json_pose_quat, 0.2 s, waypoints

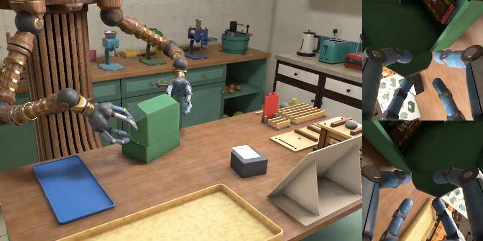R 690 -171 169, 43 69 -58, 81 -2 58, 62, tips 0 -41 179, 40 0 179, 0 40 179, -42 0 178. L 661 175 168, 53 -62 -58, -80 -15 -58, 61, tips 0 41 179, 40 0 179, 0 -40 178, -42 0 179. Base. Camera 1764 -1063 807, -61 69 -39, 75 67 2
{"right": {"position": [0.690, -0.171, 0.169], "rotation": [0.052, -0.550, -0.697, -0.457], "gripper": 0.062, "thumb": [0.000, -0.041, 0.179], "index": [0.040, 0.000, 0.179], "middle": [0.000, 0.040, 0.179], "ring": [-0.042, 0.000, 0.178]}, "left": {"position": [0.661, 0.175, 0.168], "rotation": [0.014, 0.603, -0.653, 0.458], "gripper": 0.061, "thumb": [0.000, 0.041, 0.179], "index": [0.040, 0.000, 0.179], "middle": [0.000, -0.040, 0.178], "ring": [-0.042, 0.000, 0.179]}, "base": [0.000, 0.000, 0.000]}

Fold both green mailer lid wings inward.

{"right": {"position": [0.680, -0.193, 0.170], "rotation": [0.090, -0.493, -0.737, -0.454], "gripper": 0.066, "thumb": [0.000, -0.042, 0.179], "index": [0.043, 0.000, 0.179], "middle": [0.000, 0.043, 0.179], "ring": [-0.042, -0.001, 0.178]}, "left": {"position": [0.649, 0.197, 0.170], "rotation": [0.053, 0.550, -0.696, 0.459], "gripper": 0.065, "index": [0.042, 0.000, 0.179], "middle": [0.000, -0.043, 0.178], "ring": [-0.042, 0.000, 0.178]}}
